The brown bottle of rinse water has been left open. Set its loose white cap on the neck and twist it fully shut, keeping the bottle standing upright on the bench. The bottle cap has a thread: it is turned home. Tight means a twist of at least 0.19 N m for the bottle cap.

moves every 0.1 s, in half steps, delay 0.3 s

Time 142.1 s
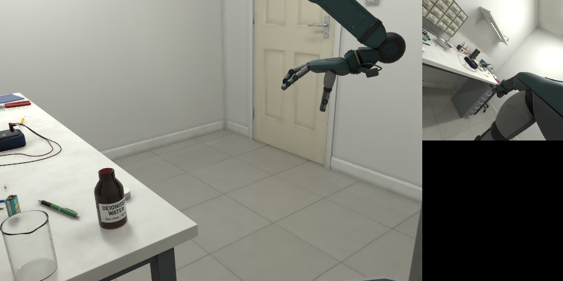C520 R560563509454588511417452530096t515488623i524605624m506606625e550467517

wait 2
Ri501500500
Ri502500500m501500500
Rm502500500
Rm502500500
hold
Ri501500500
hold
Rt500501500i500499500m500499500
R488498492499496498500t500511501i500485501m500488500
R466498482498490496500t500513501i500485501
R444496471499484494500t500514501i500488500m500488500
R429494461499480492500t500512500m500488500
R418492455501478491500t500506500i500495500m500494500
R412490451500478489500t500504500i500496500m500495500
R409490450500480489500t500503500i500498500m500499500
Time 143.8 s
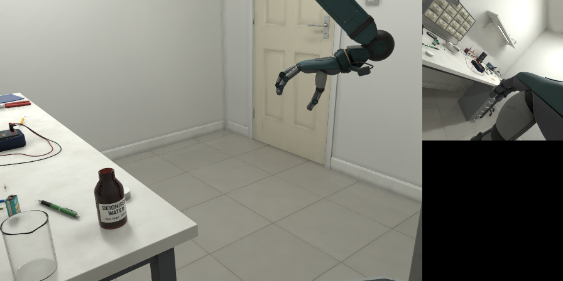C520 R551563505456590506413456522073t515503625i524589625m506592625e547461512

R411492449500482489500t500511499i500496500m500495499
R411492449500484489500t500504500i500497500m500498500
R408492448500486489500t500498500i500499500
R410492447500486489500i500501500
R411490449502488490500
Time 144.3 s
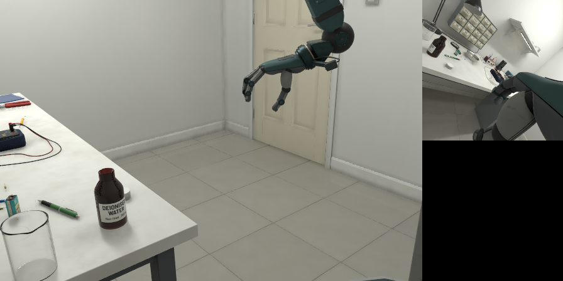C520 R527561491464593499407465505055t515514624i524584625m506584625e544440496

R411490449502488490500
R411492449502490490500
R411492449502490488500
R411492449502492488500
R411492449501492491500
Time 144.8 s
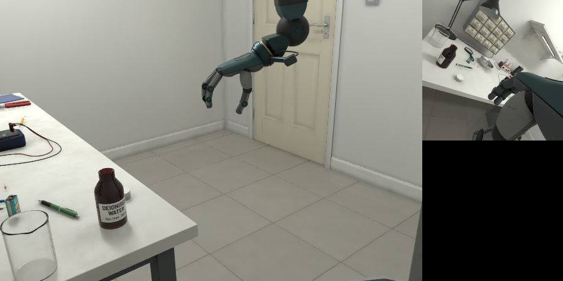C520 R503559477474597496404474493059t515510624i524584625m506584625e546428486

R413492448502492490500
R411492449502492490500
R410492447502492490500
R411492449502494490500
R412494451502494490500
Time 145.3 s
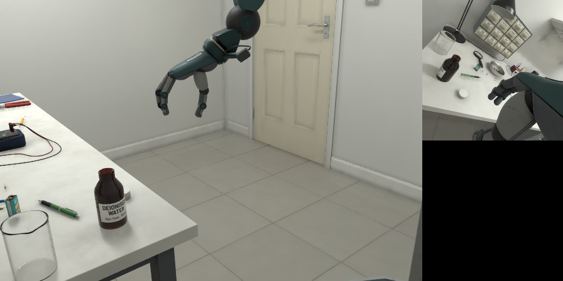C520 R478558463485599497402484485059t515510624i524584625m506584625e547428479

R416494451503494492500
R422494455502494495500
R435494465502496495500
R451494473500498496500
R471496484
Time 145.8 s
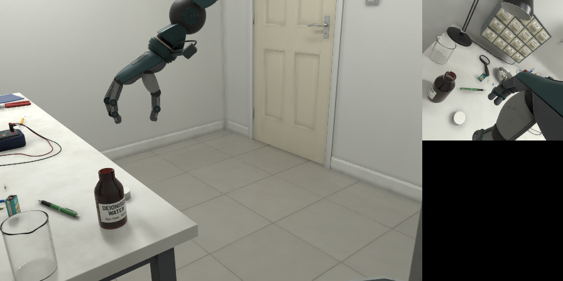C520 R455556450494600499403494478059t515510624i524584625m506584625e546441474

R489498494
hold
R500498500
hold
hold
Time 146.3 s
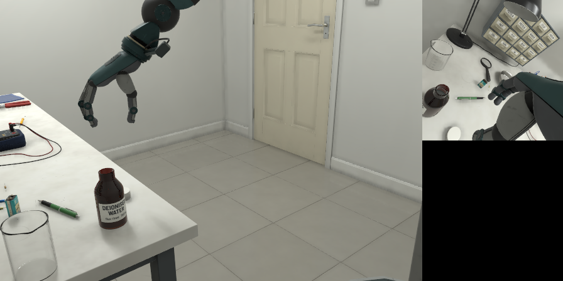C520 R446555445497600499403497477059t515510624i524584625m506584625e546456473

R500498500
Re497498499
Re497498499
Re497496499
Re498496501
Re497496499
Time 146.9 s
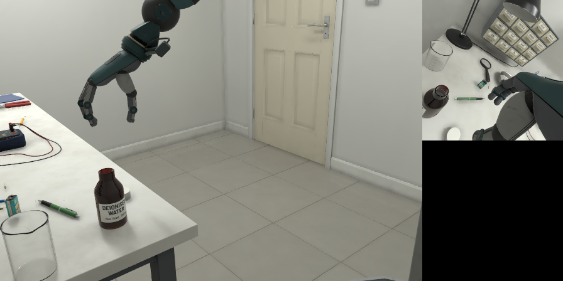C520 R446555445497600499403497477059t515510624i524584625m506584625e546455473

Re497496499
Re497498499
R500498500e497498499
hold
hold
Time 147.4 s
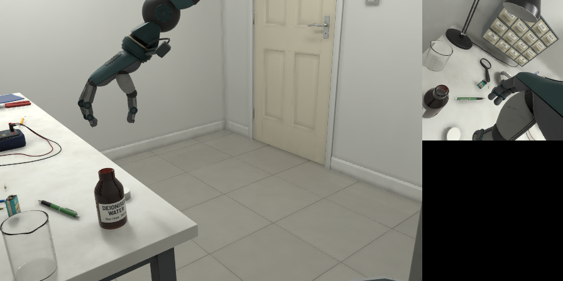C520 R446555445497600499403497477059t515510624i524584625m506584625e546454473

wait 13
R500498500
hold
hold
hold
hold
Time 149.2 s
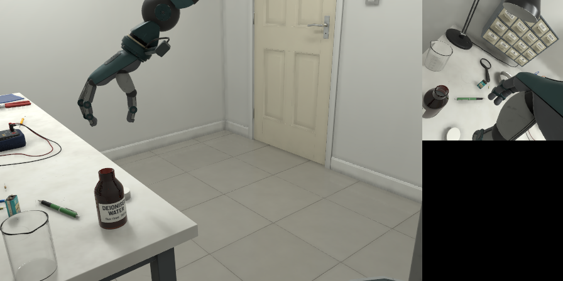C520 R446555444497600499403497477059t515510624i524584625m506584625e546454473

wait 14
R500508500e500508500
R500522500e500522500
R500534500e500534500
R500544500e500544500
R500554500e500554500
R500552500e500552500
R501546502e500546500
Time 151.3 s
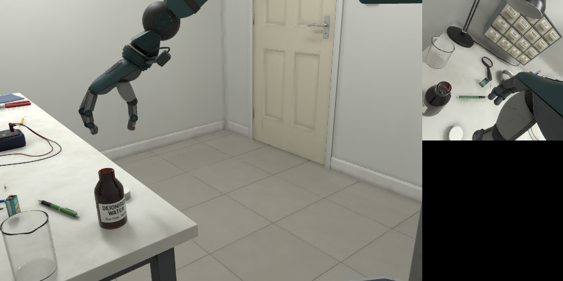C520 R446561444497600499403497477059t515510624i524584625m506584625e546459473

R501538502e500538500
R500534500e500534500
R500538500e500538500
R500544500e500544500
R500544500e500544500
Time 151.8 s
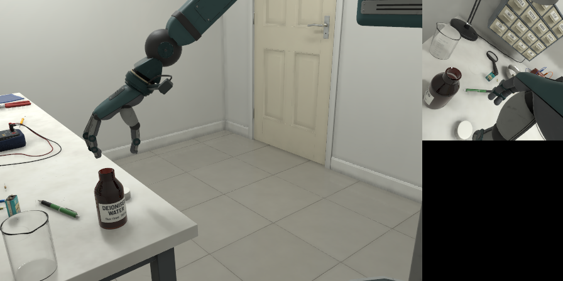C520 R446573445497600499403497477059t515510624i524584625m506584625e546472473

R502542499e500540500
R500536500e500536500
R500528500e498528501
R501514502e498514501
hold
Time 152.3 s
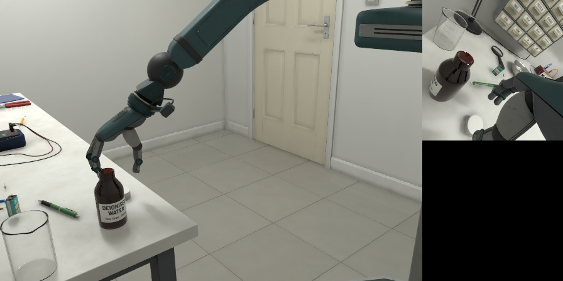C520 R446585444497600499403497477059t515510624i524584625m506584625e546484473

hold
hold
hold
R500502500
R500510504
R499522509t500505500i500495500m500495500
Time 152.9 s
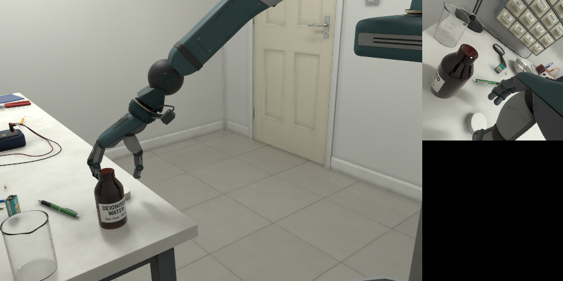C520 R446588445497600499403497477059t515510624i524584625m506584625e546487473

R499532509
R501536506500500500500t500501500i500499500m500499500
R501532502t500507500i500497500m500497500
R501526502t500502500i500498500m500498500
R500518500t500506499i500496499m500496499
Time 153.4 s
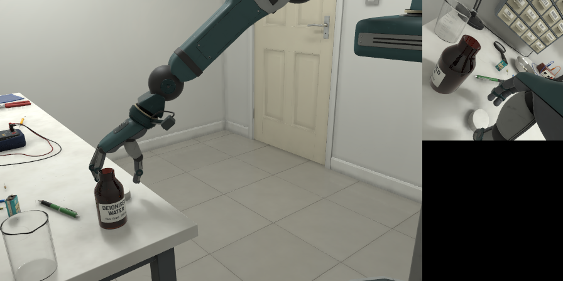C520 R445592446497600499403497477052t515513624i524580625m506581625e546492473

R500512500t500499500i501500500m500499500
Ri500501500
Rm500501500
Rt500505500i500494500m500494500
Rt500512500i500488500m500488500
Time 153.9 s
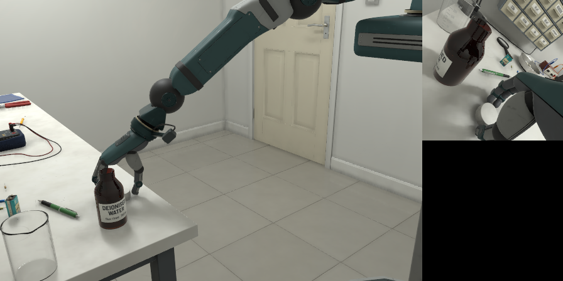C520 R445598446497600499403497477044t515518624i524577625m506577625e547499474

Rt500512500i500488500m500488500
Rt500507500m500496500
Rt501512497i499496499m500496498
Rt503526491i498490497m500490495
Rt504536485i498484494m500484492
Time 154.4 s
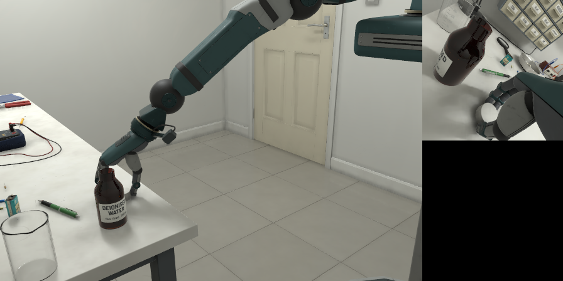C520 R445598446497600499403497477032t515522625i524569626m506569626e547499474

Rt503533486
Rt503535486i497480494m499481493
hold
hold
R500480500
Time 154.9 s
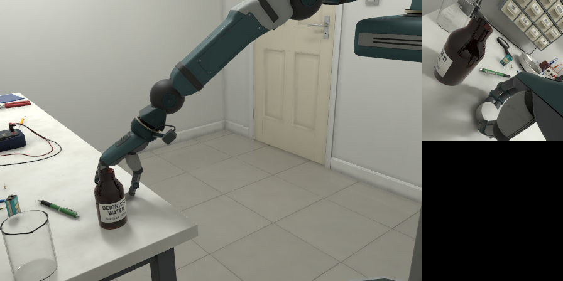C520 R445599446497600499403497477029t516526624i525569625m506569625e547499474

R500458500
R500438500
R502428499
R500416496
R500410489
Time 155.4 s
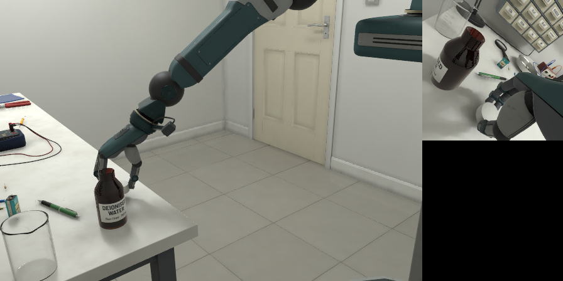C520 R445593446497600499403497477029t516525624i524569625m505569625e546494473

R501408482500498500500
R500416474500496500500
R499446452501492497500
R499478431501490497500
R500498428500490500500
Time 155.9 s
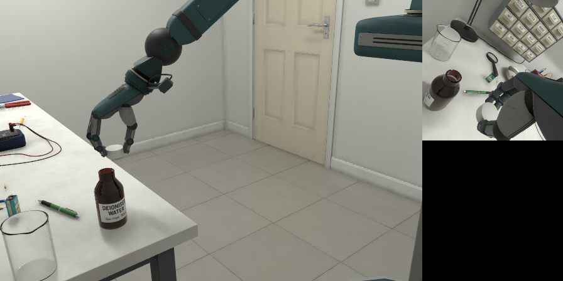C520 R445569443496600499403496476029t516525624i524569625m505568625e547473473

R500504439498492501500
R502504454500494500500
R502502469500496500500
R501502482
hold
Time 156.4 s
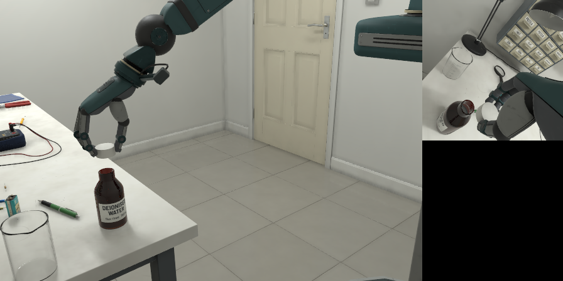C520 R445565427497600499405497468029t516525624i524569625m505568625e549475466

hold
hold
R503500492500498500500t502535486
R507502486
R508508483500496500500
R509512485
